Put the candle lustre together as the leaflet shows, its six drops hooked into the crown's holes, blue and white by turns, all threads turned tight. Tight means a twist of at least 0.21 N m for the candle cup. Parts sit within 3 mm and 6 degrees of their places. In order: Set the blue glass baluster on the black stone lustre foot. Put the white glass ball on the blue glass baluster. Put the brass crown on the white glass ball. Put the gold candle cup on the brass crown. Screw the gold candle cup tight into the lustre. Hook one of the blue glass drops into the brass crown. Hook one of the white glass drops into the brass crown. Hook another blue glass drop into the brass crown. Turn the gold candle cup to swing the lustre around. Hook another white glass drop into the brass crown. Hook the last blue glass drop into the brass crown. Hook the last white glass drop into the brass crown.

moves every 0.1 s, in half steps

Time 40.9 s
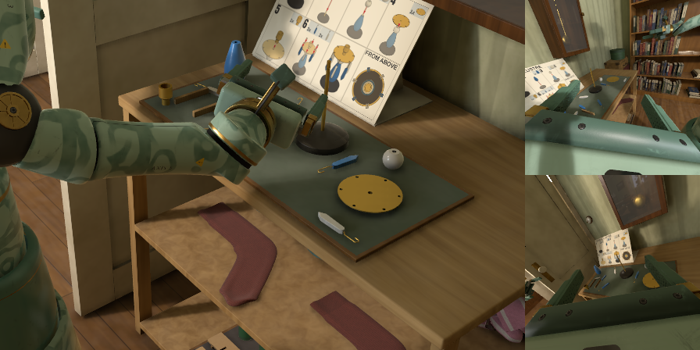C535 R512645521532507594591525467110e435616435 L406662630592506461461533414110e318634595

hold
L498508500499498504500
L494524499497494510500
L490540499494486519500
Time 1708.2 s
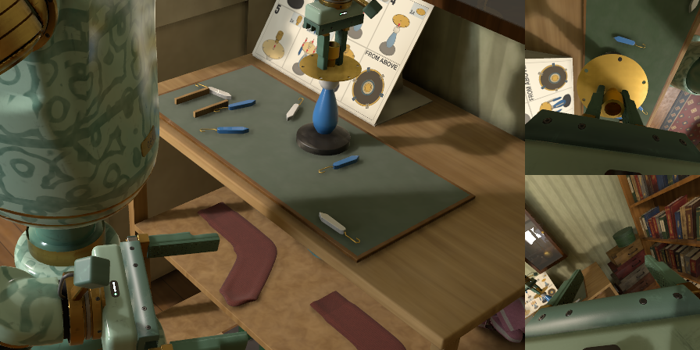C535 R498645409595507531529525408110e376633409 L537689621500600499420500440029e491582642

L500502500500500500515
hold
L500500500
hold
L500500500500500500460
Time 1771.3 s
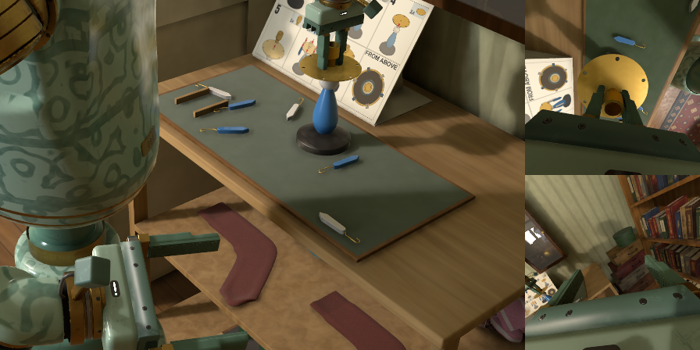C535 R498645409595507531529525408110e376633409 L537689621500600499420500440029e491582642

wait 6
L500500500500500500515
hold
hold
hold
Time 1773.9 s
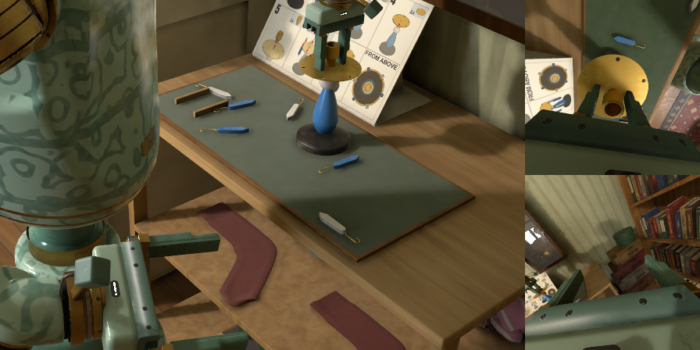C535 R498645409595507531529525408110e376633409 L537689621500600499420500440044e492581642

L498500500500500500460
L500500500500500500470
hold
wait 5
L498500500500500500515
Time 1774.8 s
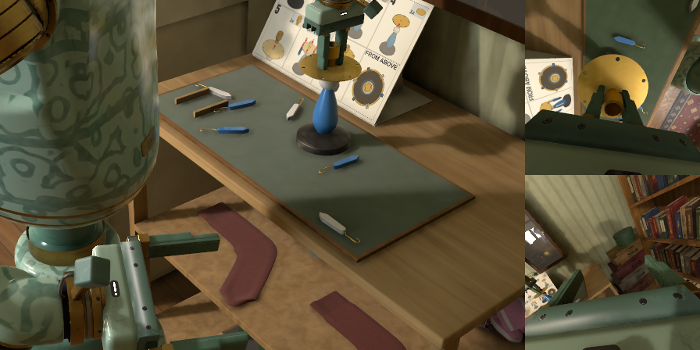C535 R498645409595507531529525408110e376633409 L537689621500600499420500440034e492581642

hold
hold
hold
L500500500500500500460
L500500502500500500460
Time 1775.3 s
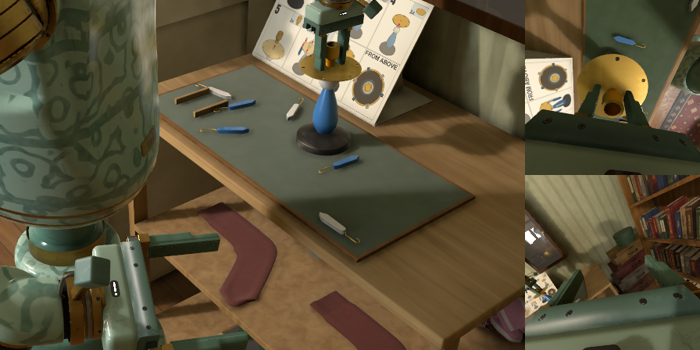C535 R498645409595507531529525408110e376633409 L537689621500600499420500440029e491581642

L500500502500500500460
L500500500500500500490
L500500500500500500490
L500500500500500500490
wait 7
L500500500500500500515
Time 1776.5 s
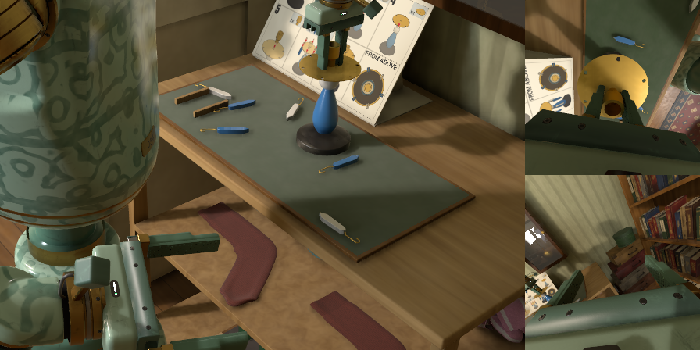C535 R498645409595507531529525408110e376633409 L537689621500600499420500440029e492581642

hold
hold
hold
L498500500500500500460
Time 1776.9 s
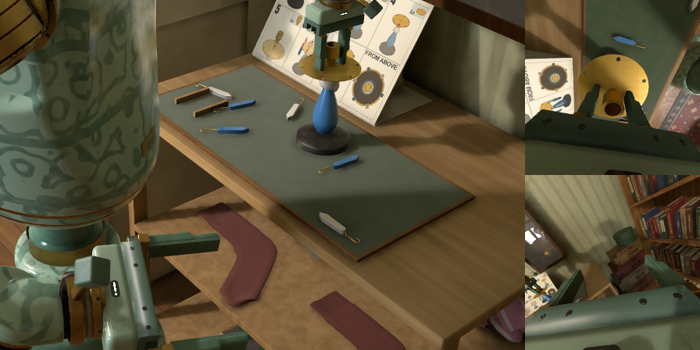C535 R498645409595507531529525408110e376633409 L537689621500600499420500440044e492581642

L498500500500500500460
L500500500500500500460
L500500500500500500490
L500500500500500500490
L500500500500500500490
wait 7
L500502500
hold
hold
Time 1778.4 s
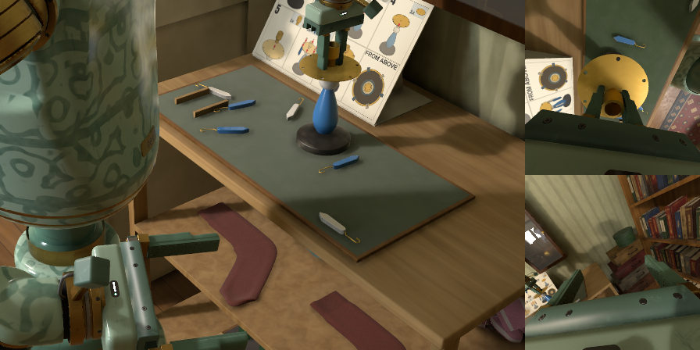C535 R498645409595507531529525408110e376633409 L537689621500600499420500440029e492581642

L500502500500500500515
hold
L498500500
hold
hold
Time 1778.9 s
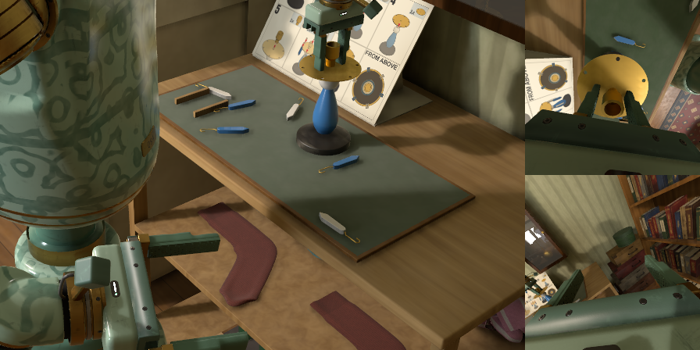C535 R498645409595507531529525408110e376633409 L537689621500600499420500440044e492581642

L500500500
L500500500500498500460
L500500500500498500460
L500500500500500500465
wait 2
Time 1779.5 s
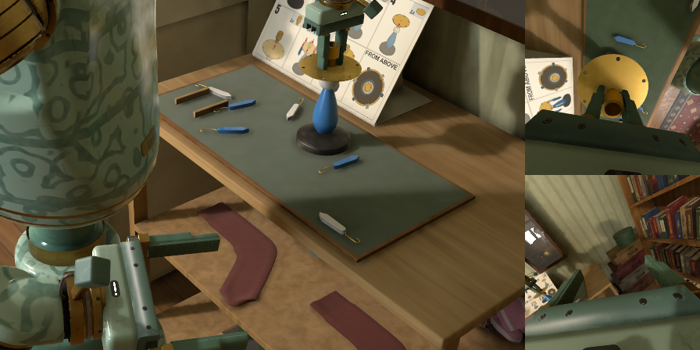C535 R498645409595507531529525408110e376633409 L537689621500600499420500440029e492581642

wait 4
L500502500
hold
hold
hold
L500502500500500500515
L500500500
hold
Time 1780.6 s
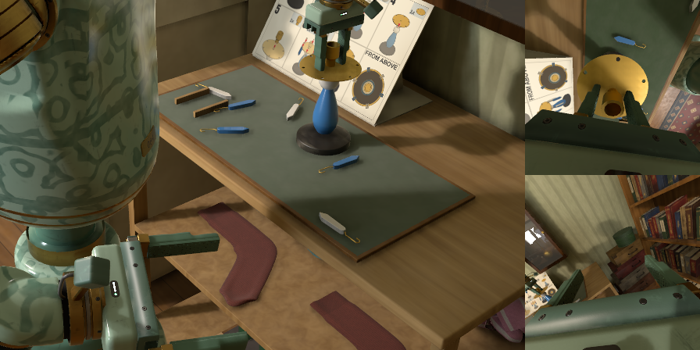C535 R498645409595507531529525408110e376633409 L537689621500600499420500440044e492581642

hold
L500500500500500498460
L500500500500500498460
L498500502500500500471
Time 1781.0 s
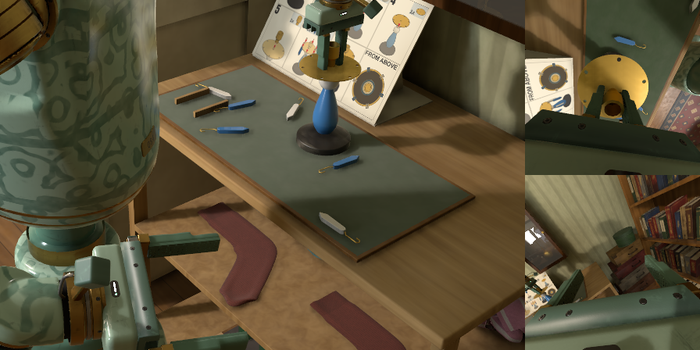C535 R498645409595507531529525408110e376633409 L537689621500600499420500440029e492581642

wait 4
L498502500
hold
hold
L498502502500500500515
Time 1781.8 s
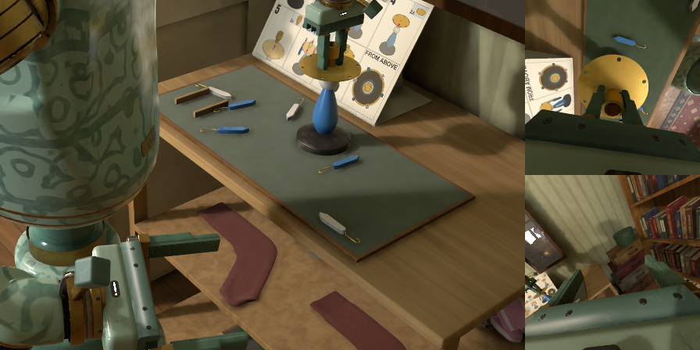C535 R498645409595507531529525408110e376633409 L537689621500600499420500440031e492581642

hold
L500500500
L500500500
L500500500500500500460
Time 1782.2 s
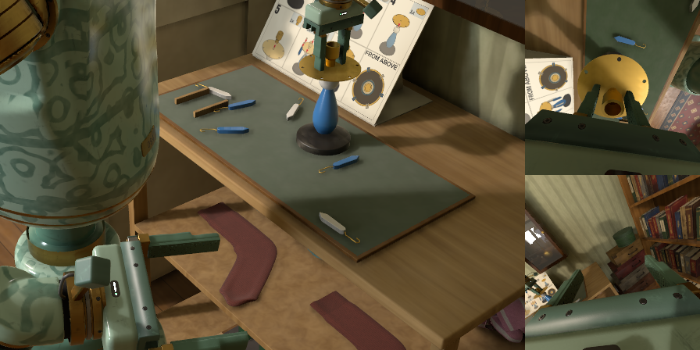C535 R498645409595507531529525408110e376633409 L537689621500600499420500440044e491581642

L500500500500500500460
L500500500500500500460
L500500500500500500490
L500500500500500500490
L500500500500500500490
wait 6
L500502500
hold
hold
L500500500500500500515
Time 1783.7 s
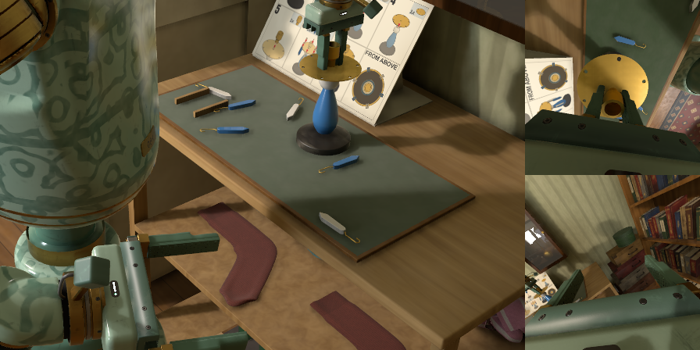C535 R498645409595507531529525408110e376633409 L537689621500600499420500440029e492581642

hold
hold
hold
L500500500500500500460
L500500500500500500460
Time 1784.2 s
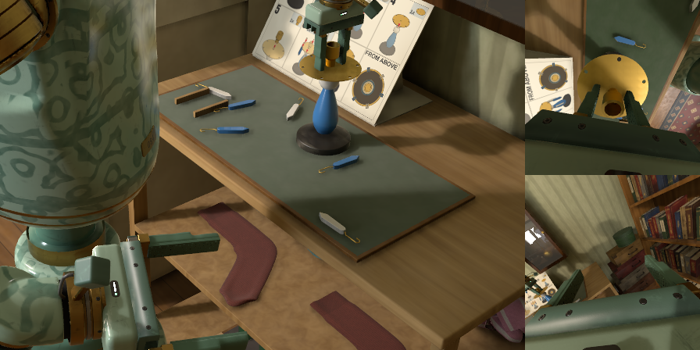C535 R498645409595507531529525408110e376633409 L537689621500600499420500440036e492581642

L500500500500500500465
hold
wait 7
L500500500500500500515
hold
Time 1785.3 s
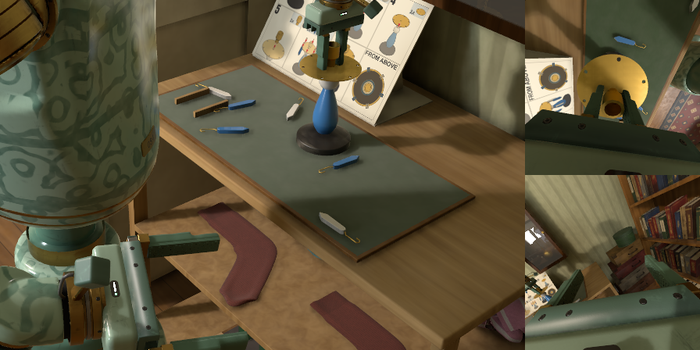C535 R498645409595507531529525408110e376633409 L537689621500600499420500440043e492581642

hold
hold
L498500500500500500460
L498500500500500500460
L500500500500500500468
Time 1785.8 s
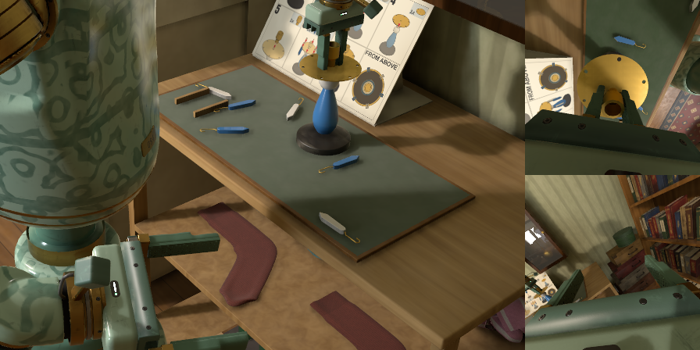C535 R498645409595507531529525408110e376633409 L537689621500600499420500440029e492581642

hold
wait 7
L500500500500500500515
hold
hold
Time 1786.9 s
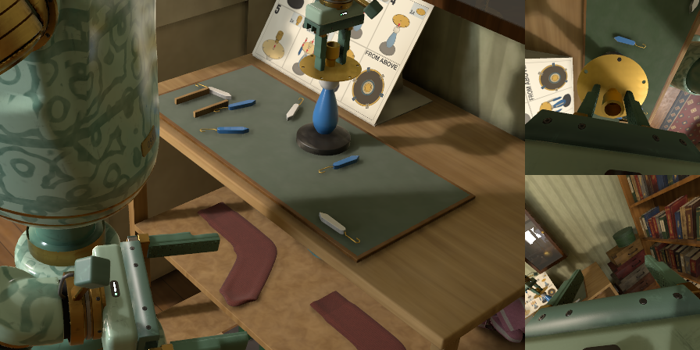C535 R498645409595507531529525408110e376633409 L537689621500600499420500440044e492581642

hold
L498500500500500500460
L498500500500500500460
L500500500500500500471
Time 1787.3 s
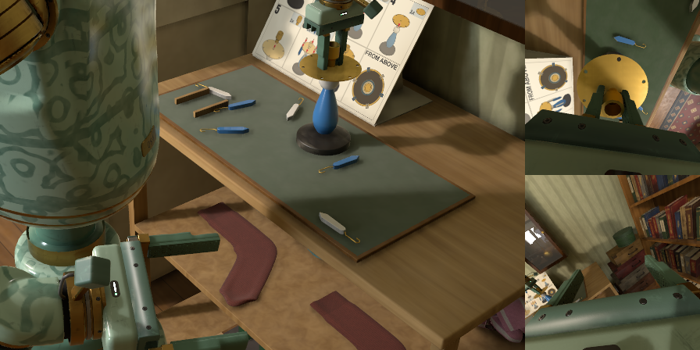C535 R498645409595507531529525408110e376633409 L537689621500600499420500440029e492581642

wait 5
L500502500
hold
hold
L500502500498500500515
hold
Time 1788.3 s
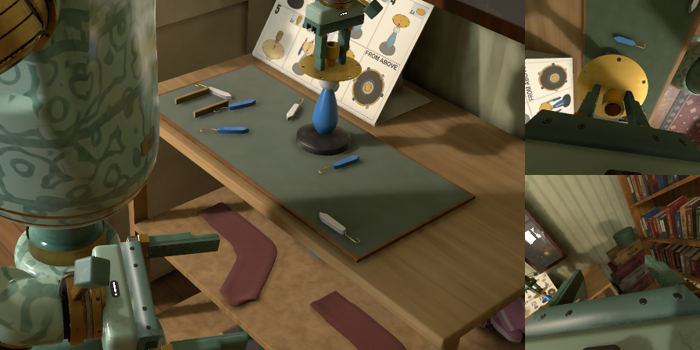C535 R498645409595507531529525408110e376633409 L537689621500600499420499440044e492581642

L498500502
hold
L500500500
hold
L500500500500500500460
